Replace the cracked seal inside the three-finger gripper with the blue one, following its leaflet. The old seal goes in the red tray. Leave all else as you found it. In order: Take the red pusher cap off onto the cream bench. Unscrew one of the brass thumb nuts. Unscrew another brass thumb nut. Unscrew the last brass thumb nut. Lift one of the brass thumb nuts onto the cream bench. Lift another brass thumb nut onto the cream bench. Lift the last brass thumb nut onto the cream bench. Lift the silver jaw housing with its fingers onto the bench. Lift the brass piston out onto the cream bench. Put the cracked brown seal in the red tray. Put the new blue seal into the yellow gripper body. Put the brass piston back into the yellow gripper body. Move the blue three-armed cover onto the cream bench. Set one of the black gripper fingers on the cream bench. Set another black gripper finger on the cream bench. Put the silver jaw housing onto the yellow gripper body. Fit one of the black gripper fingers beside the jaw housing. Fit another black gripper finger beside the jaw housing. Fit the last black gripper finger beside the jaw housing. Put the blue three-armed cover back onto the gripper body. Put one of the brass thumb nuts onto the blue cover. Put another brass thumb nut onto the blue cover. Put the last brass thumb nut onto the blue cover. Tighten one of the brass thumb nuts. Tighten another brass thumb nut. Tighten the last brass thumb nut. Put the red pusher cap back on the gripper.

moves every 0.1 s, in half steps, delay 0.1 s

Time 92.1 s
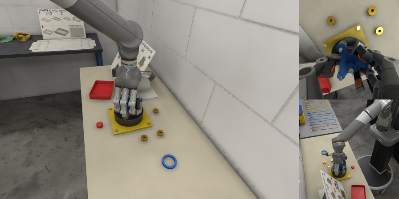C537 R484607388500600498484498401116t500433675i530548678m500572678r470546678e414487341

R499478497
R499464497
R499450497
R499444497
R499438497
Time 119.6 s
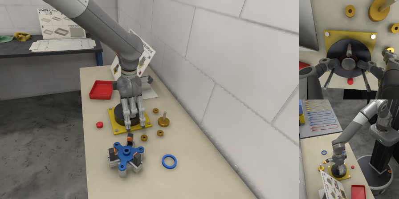C537 R484615387500600501534501406048t500462659i530603672m500533660r470603672e420488339

R500490500494500498500t500505499i500505497
R500486500m500494498
R500484500i500500501m500493498r500499501
R500476500i500497502r500497502
R500466500
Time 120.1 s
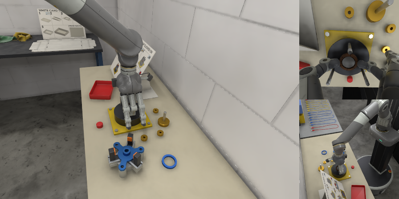C537 R484612387501600498534498406047t500462659i530609669m500533660r470608669e418487339

R498450499
R497436501i500498501r500498501
R496440507
R489456517500498500500
R472472537497496501500
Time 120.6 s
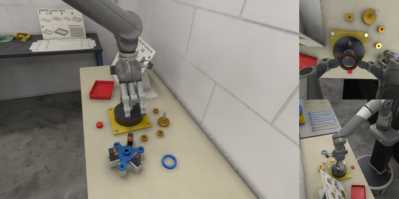C537 R483597388501600499535499406047t500462659i530605671m500533660r470605671e414482335

R454482558497494501500
R442490572498492499500
R438496575497490498500
R437502576498490499500
R438506579498492499500
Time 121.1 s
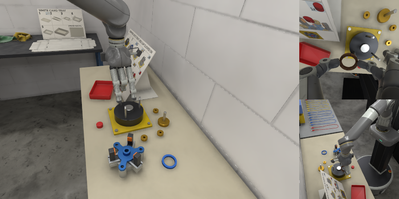C537 R469593406502600496541496409047t500462659i530605671m500533660r470605671e407485342

R438510579498492499500
R436512578498492499500
R438516575498492499500
R439524573500492500500
R444534569500492500500
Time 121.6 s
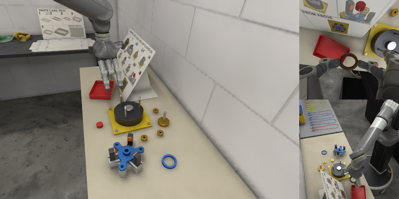C537 R451597428503600494548493413047t500462659i530605671m500533660r470605671e401494353

R452538560500492500500
R468538539
R487532517
R497516505
R500504500
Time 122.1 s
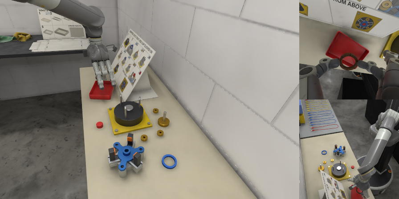C537 R442606439503600494552493415047t500462659i530605671m500533660r470605671e399503360

hold
hold
hold
hold
R501522498
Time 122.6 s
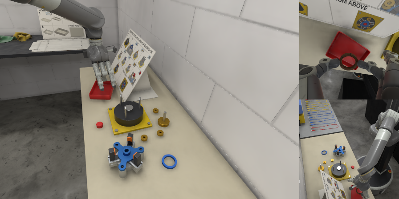C537 R442607439503600494552493415047t500462659i530605671m500533660r470605671e399502360

R502548497
R505568496
R502574497
R500562496
R500542500
